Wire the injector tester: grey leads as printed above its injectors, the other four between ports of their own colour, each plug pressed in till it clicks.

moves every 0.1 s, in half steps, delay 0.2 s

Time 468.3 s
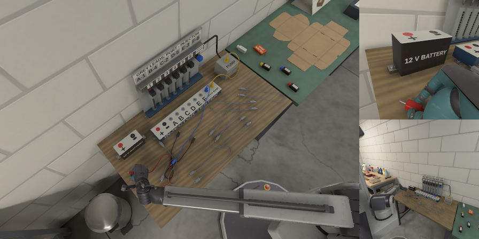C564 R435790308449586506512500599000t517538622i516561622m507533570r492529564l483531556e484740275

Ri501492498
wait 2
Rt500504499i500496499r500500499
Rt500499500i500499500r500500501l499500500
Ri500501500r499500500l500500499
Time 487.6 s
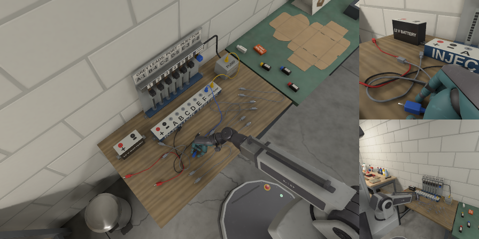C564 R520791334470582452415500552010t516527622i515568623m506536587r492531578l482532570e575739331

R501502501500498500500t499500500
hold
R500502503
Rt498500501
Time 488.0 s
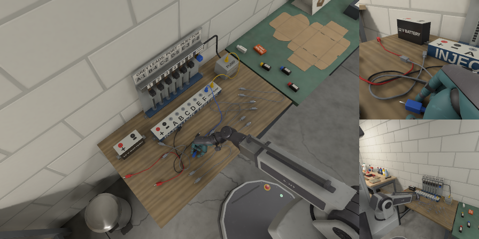C564 R520791334472582451413500549009t516528622i515568623m506536587r492531578l482532570e574740332

Rt499502501i500498500
Rt499504501i500497500
Rt499505500i500496500
Rt498506499i500496499
Rt498506499i500495499
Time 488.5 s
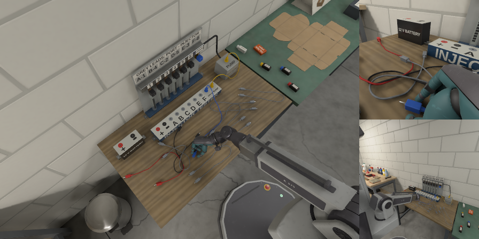C564 R520791334472582450413500549008t517528623i515566623m506536587r492531578l482532570e574740332

Rt498506500i500498500
Ri500502501
Rt498504500i500502501
Rt498506499i500498499
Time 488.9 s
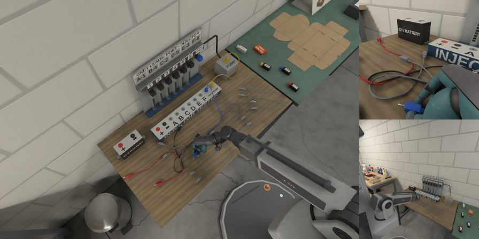C564 R520791334472582450413500549000t517534622i516562622m506536587r492531578l482532570e574740332

Rt498506499i501495499
Rt498502499i500502500
Rt499509496i501495499m500500498r500500498l501500499
Rt500516493i502487497m500498496r500499496l501499496
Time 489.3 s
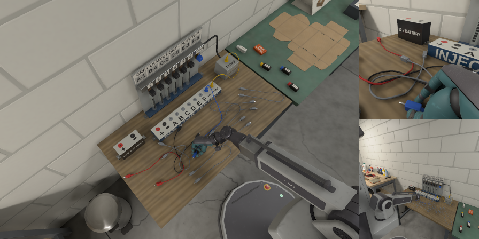C564 R520791334472582450413500549000t517536623i516563622m506536587r492531578l482532570e574740332

Rt500520491i503479494m500498496l502499496
R501498501t500512495i502486497m500498496r500499496l502499496
R501494501t499507497i501492498m500498496r500499496l502500496
R500488503m501498496r500499496l501499496
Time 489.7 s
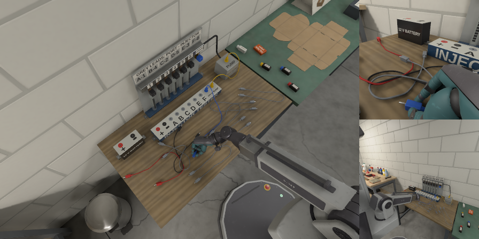C564 R520791334472582451413500549000t517539621i516562622m506534584r492530575l483531567e574740332

R500480503m501499496r500499496l501499496
R503466503m501499496r500499496l500499496
R507450507m500499496r500499496
R510436521500508500500t501508497m500499496r500499496l500500498
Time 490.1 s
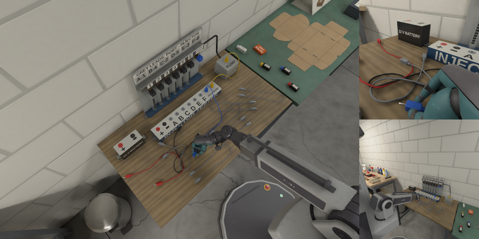C564 R520788334472582451413500549000t516538622i516563622m507533579r492529571l484530561e574738332

R511426545499522499500m500499496r500499496l500501498
R514422568499536499500
R517424585499544499500t501509497m500500496r500500497l500501499
R517430596500550500500t501511496i501489498
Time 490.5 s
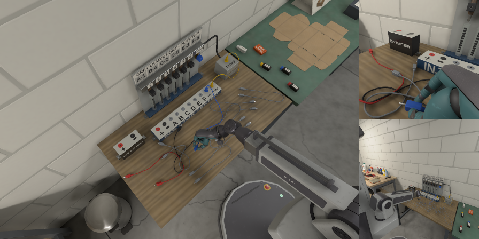C564 R522774341468583454419501558000t516538622i516563622m507532575r492528567l483531558e577727333

R517434605500556500500t502513495i502487497r500501498
R520440607500558500500t501514494i502484496m500501498r500501498
R523446610500558497500t502516493i503482495
R524452612500560497500t502518492i503481494r499500498
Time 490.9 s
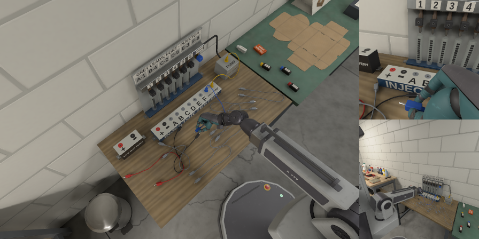C564 R525759362454583468445502584000t517539621i516563622m507532571r492528565l483531557e580714336

R525456613501562499500t502519492
R525458613501562499500
R528462613501562499500
R528466613500564497500
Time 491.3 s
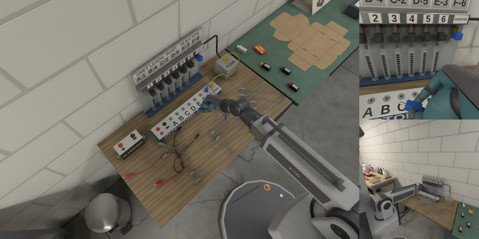C564 R530749385446583490485502599000t517538622i516562622m507533570r492528564l483531557e579705343

R530468615501566496500
R530472617501568496500
R530476617503568497500
R525484613503564497500
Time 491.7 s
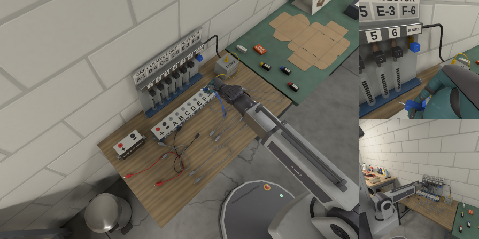C564 R536741410448584515530502595000t517539622i516562622m507533570r492528564l483531557e572699353

R520490607500560497500
R510496598500548497500
R500502582500530497500
R491508562501516499500
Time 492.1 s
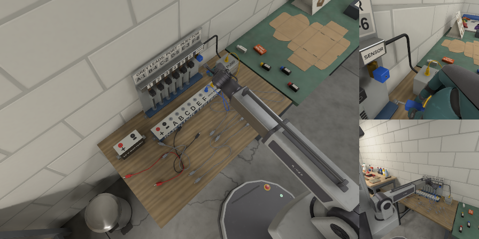C564 R541738433460585535568501573000t517539622i516562622m507533570r492528564l483531557e561695371

R487510544t502515494i503484496
R489506525t501509497i501491498l501500500
R494502511t501506498i501493499
Rt500507497
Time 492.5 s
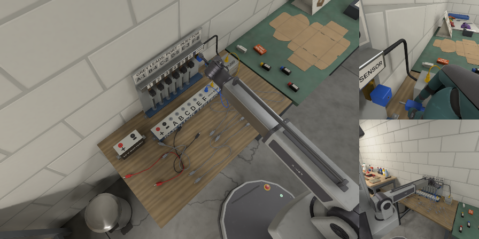C564 R539739445465585540575500566000t517539622i516562622m507533570r492528564l483531557e553696384

Rt500508497
hold
hold
hold
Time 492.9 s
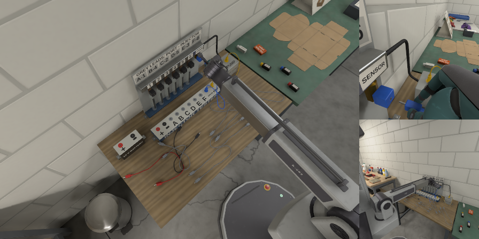C564 R539739446465585540575500566000t517537622i516562622m507533570r492528564l483531556e552696385

R501502499
hold
hold
hold
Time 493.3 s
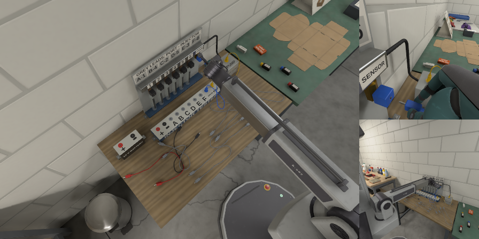C564 R539740446465585540575500566000t517537622i516562622m507533570r492528564l483531556e552697385

hold
hold
hold
hold
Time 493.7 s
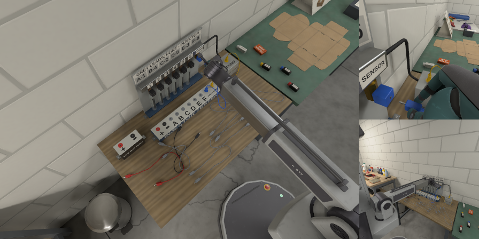C564 R539740446465585540575500566000t517537622i516562622m507533570r492528564l483531556e552697385

hold
hold
R497498506499502499500
R492496508499506499500
R489496511499508499500
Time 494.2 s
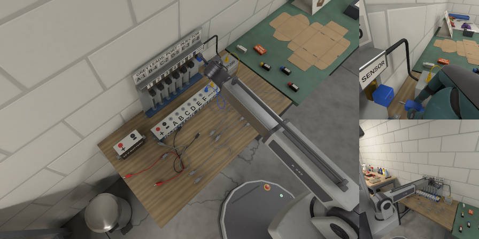C564 R539740446465585540575500566000t517537622i516562622m507533570r492528564l483531556e552697385

R489498511500506500500
R493498510
R496500507
R499500507
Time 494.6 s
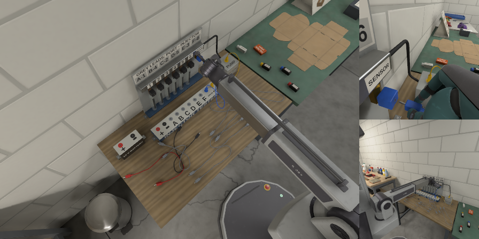C564 R536739448467585541578500563000t517537622i516562622m507533570r492528564l483531556e548696387

R496500507
R494500508
R494502508
R497502506
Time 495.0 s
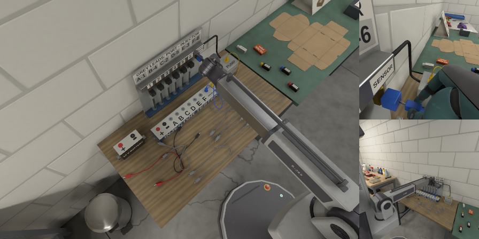C564 R535739449467585541578500563000t517537622i516562622m507533570r492528564l483531556e547696388

Rt501509497i501492498
Rt501511496i501490498
Rt502513495i502487497
Rt502514494i502485496
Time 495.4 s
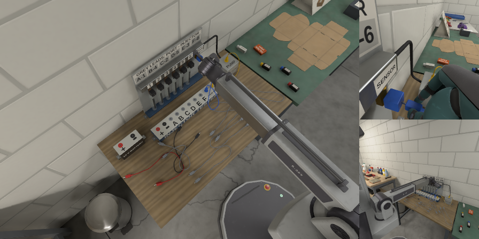C564 R535739450467585541578500562000t517537622i516562622m507533570r492528564l483531556e546696389

Rt502517493i503482495r500501499l501500501
R496500504t503527486i505472489m500500501l501500502
R493500507t504532481i506467485l501500501
R490502510499498499500t504534480i507464483m500499500
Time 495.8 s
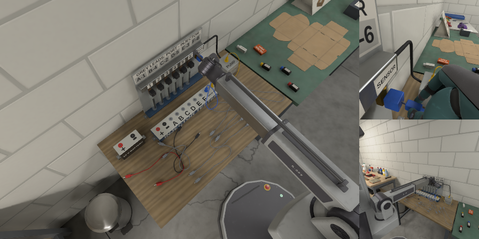C564 R535739450467585541578500562000t517538622i516562622m507533570r492528564l483531556e546696389

R487502510t504534481
R486502511t505533482m500500499
R484502513
R484504513
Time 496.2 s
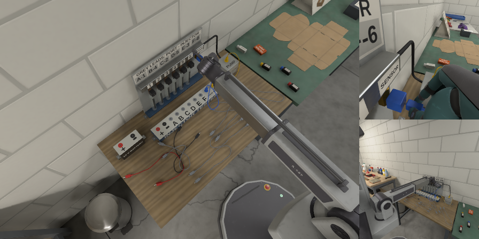C564 R534739450468586540578500563000t516539621i516562622m507533571r492529564l483531557e545696391

R484504513
hold
Rt505534479i507463483
hold
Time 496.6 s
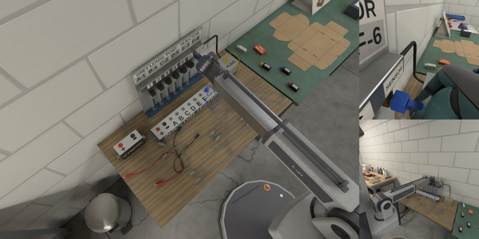C564 R533739452468586540578500562000t515541621i516563622m507533570r492529564l483531557e544696392

hold
R499502504t506528484i506467487
R506500500t502512495i502485497r500500499
R507496501t500499500i500501500r500500501l500500501
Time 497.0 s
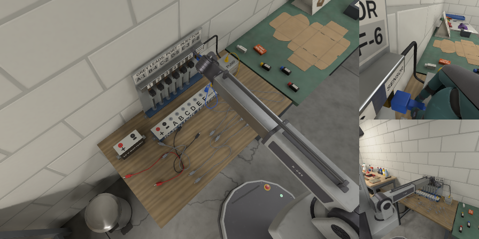C564 R532739452468586541578500562000t513542621i515564622m507533570r492529564l483531557e543696392

R508490503r499500500l499500500
R508482500500498500500i500501500r500500499l500500499
R508472497t500501499i500501500r500500499l501500500
R511462489499498501500t500500499i499503500l501500500
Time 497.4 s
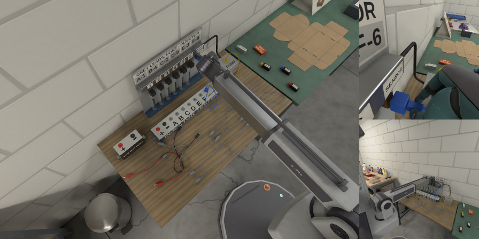C564 R533738452467586540578500563000t514538622i515564623m507533570r492529565l483531557e545695392

R513456476499492501500t500493500i499506500m500500503r500500503l500500502
R517462452501474501500t501488500i500507500m499501510r499501507l500499506
R521474431501456501500t501489501i500505500m500501507r499501505l500500510
R527492417500446503500i500501500m499502510l500500506
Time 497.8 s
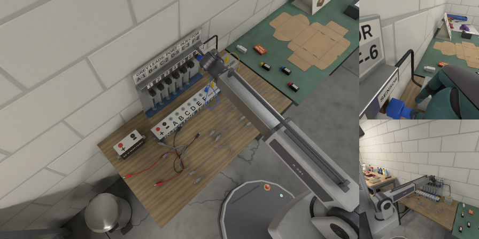C564 R535731449466586539576500565000t514537621i515567623m507533571r492529565l483531557e548689389

R527510411500440503500i500499500m500502507r500501503l500500505
R525526407500438503500i500498500m499502507r500501503l500500505
R524538405499436504500m500501503r500501503
R523548407499436504500m500501502r500501503
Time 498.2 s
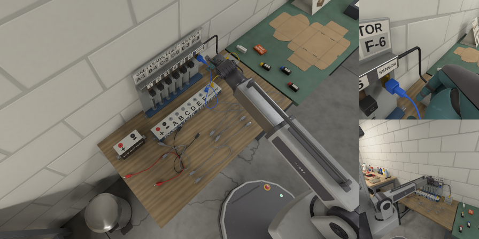C564 R540729432453585525548501588011t514526622i515571623m506535582r491530572l482531564e566687373

R521556408501436504500r500501503l501501502
R521564408501438504500m500501501
R521570411499440504500
R518576414497440503500m500500501l500501501
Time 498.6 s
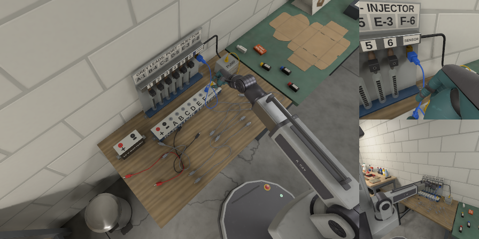C564 R544738411446584501504501600011t514526622i515569623m506536586r492531576l482531568e585696361

R516580417500442503500
R516584419500444503500l500501501
R514590424499446501500l500501501
R513588434499452501500
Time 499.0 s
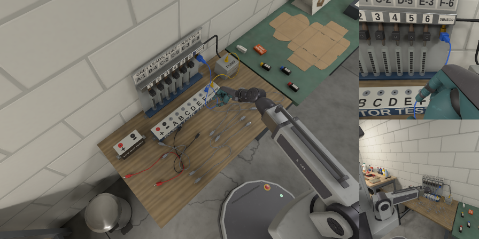C564 R548753392448583479463500593012t514526622i515569623m506536587r492532578l482532569e597708355

R511586443499460501500
R507576456499472501500l500500501
R506564469497482500500
R503548483
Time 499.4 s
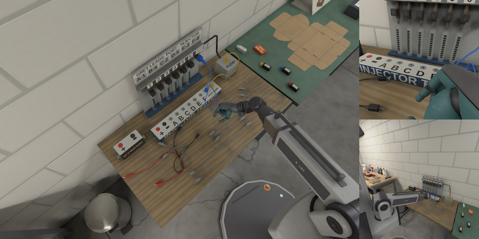C564 R551771376457582463434499575012t514526622i515569623m506536587r492532578l482532570e602724354

R503536492
hold
R500506500
hold
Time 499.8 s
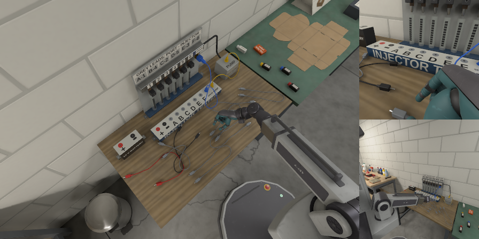C564 R552782371460582459428500570012t514526622i515569623m506536587r492532578l482532571e603733353

hold
R492504492t501502500i500498500
R483508483500502500500
R479518479
R480526480500502500500
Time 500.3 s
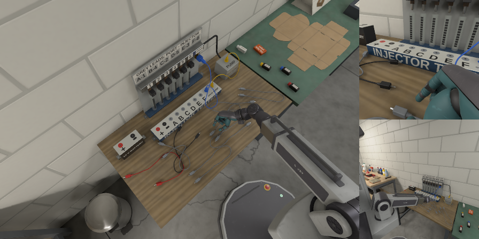C564 R552783370460582459428500570012t514526622i515569623m506536587r492532578l482532571e602734353

R487530487
R494526494
R499522499
R499514501
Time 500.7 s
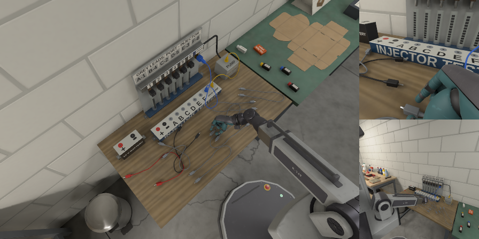C564 R548788366460582460429500571009t515528622i515567623m506536587r492532578l482532571e599737349

R499506501
hold
Rt499500500
R499504501
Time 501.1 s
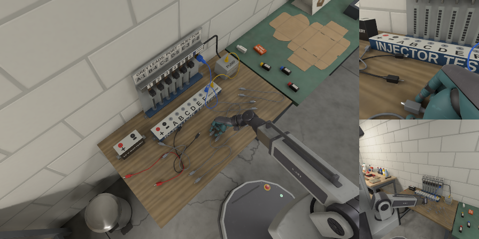C564 R547791366460582459429500571009t516528622i515567623m506536587r492532578l482532571e599740349

Rt498499500
R499502501
R499500501
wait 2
Rt498500501
Rt499501501i500497500
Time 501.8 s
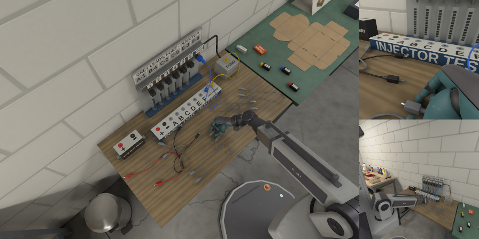C564 R547791366460582459429500571009t516527622i515567623m506536587r492532578l482532571e599740349

Rt499504500i500494499
Rt500506500i501494499
hold
Rt499506499i500501500
Rt499506499
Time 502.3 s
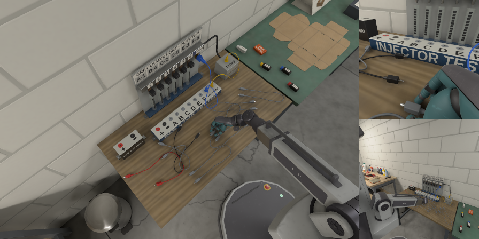C564 R547790366460582459429500571005t516529622i516562622m506536587r492532578l482532571e599740349

Rt499506499i500503500
Rt499505500
Rt499505500i500502501
Rt499505500i499508501
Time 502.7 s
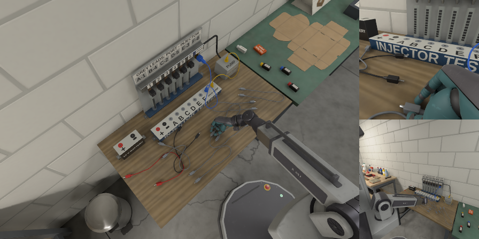C564 R547791365460582459429500571001t516533622i516563622m506536587r492532578l482532571e599740349

Rt499506499
Rt498506499
Rt498506499
hold
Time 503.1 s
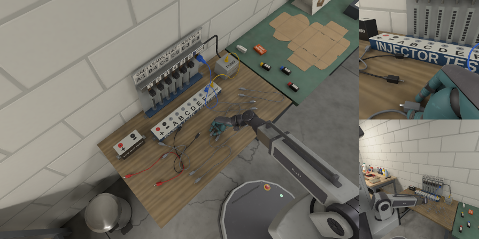C564 R547790365460582459429500571001t517536623i515568623m506536587r492532578l482532571e599740349

Rt498505499
Rt498505499
hold
Rt498506499
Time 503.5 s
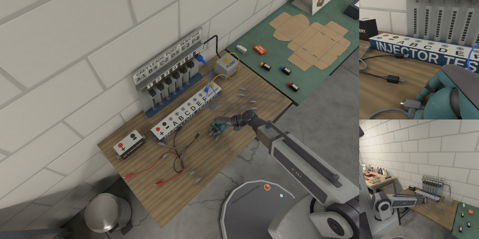C564 R547790365460582459429500571000t517540623i515572623m506536587r492532578l482532571e599740349

hold
Rt498506499
Rt498507499
hold
Rt498505497i500493499m500499499r500499500
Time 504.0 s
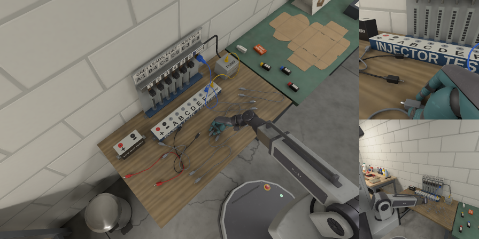C564 R547790366460582459429500571000t517541624i515572623m506537588r492532578l482532571e599740349

Rt499512494i501486498m500498497r500499498l501500498
Rt498506498i500494500m500499499r500499500l501500500
Rt499507497i501496500m500499499r500500499
Rt500515493i502488498m500498496r500499497l501500498
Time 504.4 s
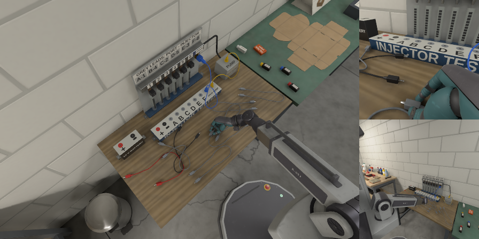C564 R547790366460582459429500571000t517542623i515567623m506537587r492531577l482532570e599740349

Rt501523488i503479494r500499496l501499496
R500500500t501524488i503479494m500498496r500499496l502499496
R500496500m500498496r500499496l502499496
R501492501m501498496r500499496l502500496
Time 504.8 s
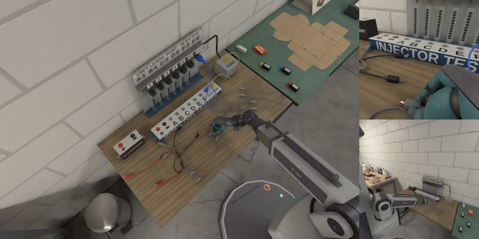C564 R547791366460582460429500571000t517542622i515566623m506536585r492530575l482531567e599740349

R500484503m501498496r500499496l501499496
R500474503m500498496r500499496l501499496
R503458503504500501500m500498496r500499496l500500497
R504440504507500504500m500499496r500499496
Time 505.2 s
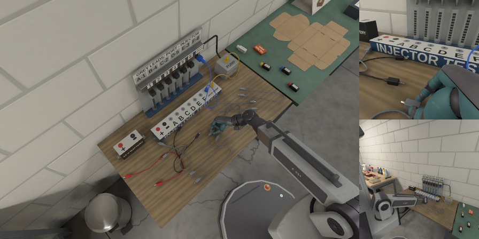C564 R547788366460582460429500571000t517543622i515566623m507536583r492529571l484530562e599738348

R506418506508498506500m500499496r500499496l500501498
R508400508507494507500
R510386510506488508500m500499496r500500497l500501498
R510376513506486508500
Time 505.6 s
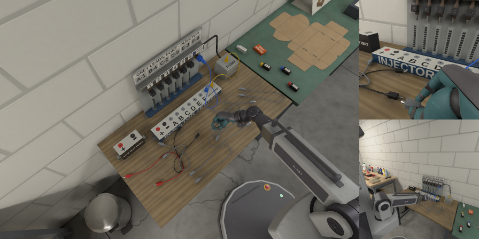C564 R548774367458583463429494570000t517543622i515566623m506535580r492528567l483531558e600728347

R510372513508486506500m501499496r500500497
R511374511510488504500m501499496r500501498
R514374511511490503500
R516372513513492501500m500499496r499501498
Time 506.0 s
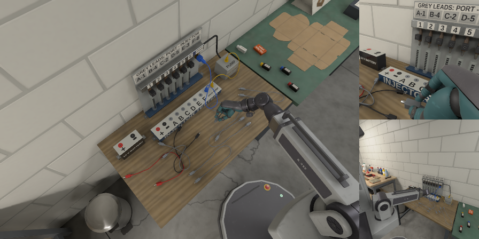C564 R550751369457583464424488563000t517543622i515566623m506535577r492528565l483531557e603709349

R517372514514496500500
R518374513517498500500
R520374511518502501500m500499497
R518374510520504503500
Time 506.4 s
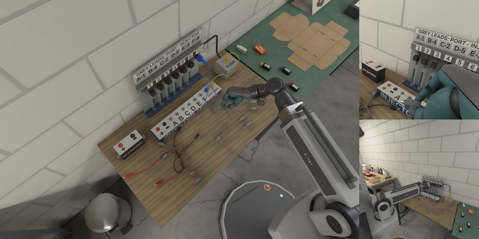C564 R553721372459587472420481557000t517543622i515566623m507534574r492529564l483531556e606687350

R516372507521506501500
R510372504521506501500m500499497r500500499
R506372500521504501500
R501372499521504501500
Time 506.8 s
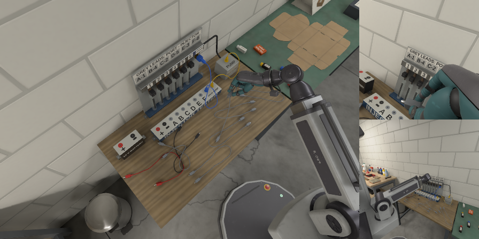C564 R557694374458590487422472556000t517543622i515566623m507534572r492529564l483531556e609666346

R496372493521504501500
R489374486520504503500
R475382475520502506500
R458402463517498506500
